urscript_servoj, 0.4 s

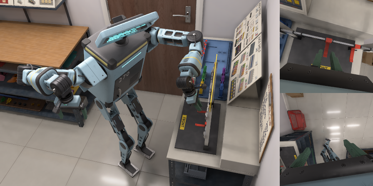R joints 60 128 -20 114 127 -103 62, 220 -508 434, 0 -1 -100, -82 -57 1, 110. L joints 114 20 -105 95 69 -82 104, 555 96 169, 40 19 -90, 43 -90 0, 26. Torso joints 475. Base. Camera 1125 -913 1448, -52 49 -70, 75 65 -10
servoj([1.0491, 2.2322, -0.3530, 1.9895, 2.2113, -1.7949, 1.0898]) # right
rq_move(0) # right
servoj([1.9905, 0.3417, -1.8404, 1.6545, 1.2083, -1.4260, 1.8177]) # left
rq_move(195) # left
set_torso([0.475])
set_base([0.000, 0.000, 0.0000])

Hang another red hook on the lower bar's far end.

servoj([1.0517, 2.2354, -0.3484, 1.9889, 2.2154, -1.7970, 1.0900]) # right
servoj([2.0387, 0.4314, -1.8439, 1.8757, 1.2143, -1.4789, 1.9314]) # left
set_torso([0.474])
